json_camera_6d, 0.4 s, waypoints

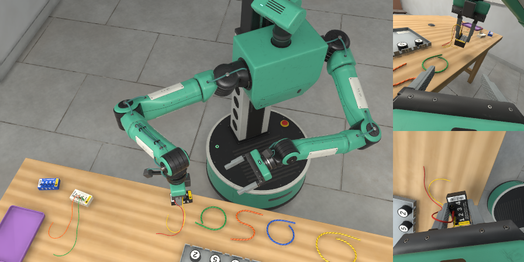R -64 228 1478, 1 64 77, -16 -76 64, 39. L 135 171 1519, -88 47 7, -36 -75 56, 100. Camera 1402, -3 -60 -80
{"right": {"position": [-0.064, 0.228, 1.478], "rotation": [-0.988, 0.127, -0.090, -0.155, -0.757, 0.635], "gripper": 0.039}, "left": {"position": [0.135, 0.171, 1.519], "rotation": [-0.314, -0.468, -0.826, -0.359, -0.747, 0.559], "gripper": 0.100}}

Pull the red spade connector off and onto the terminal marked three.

{"right": {"position": [-0.187, 0.206, 1.383], "rotation": [-0.948, -0.250, 0.196, 0.314, -0.641, 0.701], "gripper": 0.000}, "left": {"position": [0.136, 0.171, 1.519], "rotation": [-0.314, -0.468, -0.826, -0.359, -0.747, 0.559], "gripper": 0.100}}
